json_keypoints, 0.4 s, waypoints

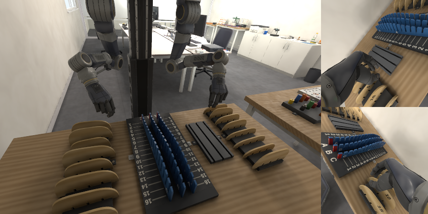R 316 -246 105, 5 6 -100, 88 46 8, 14, tips 15 32 125, 23 61 125, 6 61 125, -10 40 66, -21 39 59. L 380 261 113, 4 -4 -100, -90 42 -6, 14, tips 15 -32 124, 24 -61 125, 7 -61 125, -10 -40 66, -21 -39 59. Base. Camera 877 -217 517, -76 30 -58, 33 94 6
{"right": {"points": [309.8, -252.8, 224.2, 301.3, -253.7, 103.3, 331.4, -238.0, 105.9], "thumb": [15.3, 32.3, 124.7], "index": [23.5, 61.5, 125.4], "middle": [6.1, 61.3, 125.4], "ring": [-9.8, 40.2, 65.8], "little": [-21.0, 39.5, 59.5]}, "left": {"points": [374.4, 265.5, 232.5, 364.2, 268.2, 111.8, 395.1, 253.8, 113.7], "thumb": [15.3, -31.8, 124.5], "index": [23.7, -60.9, 125.2], "middle": [6.5, -61.1, 125.3], "ring": [-9.8, -39.9, 66.0], "little": [-21.3, -39.0, 59.3]}, "base": [0.0, 0.0, 0.000]}

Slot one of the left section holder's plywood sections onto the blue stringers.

{"right": {"points": [285.4, -347.4, 222.9, 271.8, -348.0, 102.4, 306.4, -346.9, 103.5], "thumb": [15.4, 32.0, 124.8], "index": [23.6, 61.5, 125.2], "middle": [6.1, 61.2, 125.4], "ring": [-9.9, 40.0, 65.7], "little": [-21.1, 39.4, 59.3]}, "left": {"points": [286.2, 392.5, 224.5, 272.7, 392.6, 104.0, 307.3, 391.2, 105.1], "thumb": [15.3, -31.6, 124.6], "middle": [6.5, -61.0, 125.3], "ring": [-9.8, -40.0, 65.8], "little": [-21.0, -39.1, 58.9]}}
